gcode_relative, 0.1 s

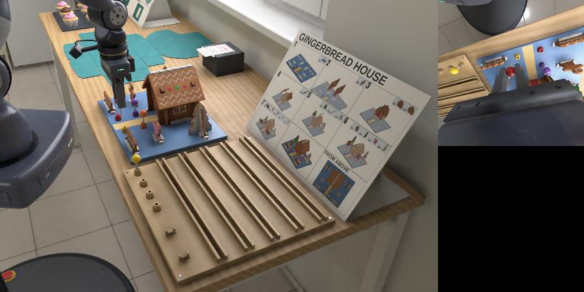R 258 236 108, 0 -1 -100, -51 86 -1, 19. Base. Camera 578 -691 620, -6 82 -57, 100 8 1

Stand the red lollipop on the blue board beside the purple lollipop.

G91 G1 X-9.4 Y18.4 Z-5.9 A0.0 B0.0 C0.0 S16.3
